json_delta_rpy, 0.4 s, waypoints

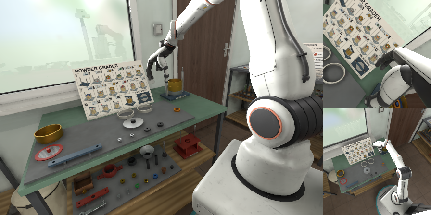R 694 -230 170, 1 -2 -100, 100 6 1, 104, tips 21 6 177, 34 130 178, 9 131 178, -14 57 93, -30 56 84. Base. Camera 56 403 392, 63 -64 -43, -73 -68 -6

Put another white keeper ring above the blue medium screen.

{"arm": {"position": {"x": -5.0, "y": 102.9, "z": -49.1}, "rotation": {"roll": 0.9, "pitch": 0.4, "yaw": 1.7}, "thumb": {"thumb_x": 0.0, "thumb_y": -2.0, "thumb_z": 0.0}, "index": {"index_x": 0.0, "index_y": -0.2, "index_z": 0.0}, "middle": {"middle_x": 0.0, "middle_y": -2.0, "middle_z": 0.0}, "ring": {"ring_x": -0.8, "ring_y": 0.0, "ring_z": 0.4}, "little": {"little_x": 0.1, "little_y": 0.0, "little_z": 1.2}}, "base": {"forward": 0.1, "left": 0.2, "turn_left": 0.0}}
